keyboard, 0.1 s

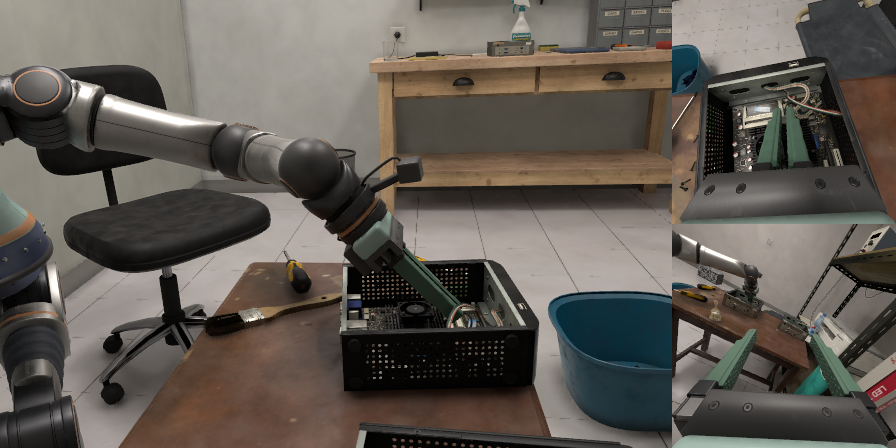R -502 136 473, 99 7 -7, -4 -38 -92, 80. L 118 304 609, 68 73 -7, -12 1 -99, 7. Camera 358, -1 31 95, 100 5 0

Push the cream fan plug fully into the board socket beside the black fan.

L> f1 q1 l3 x7
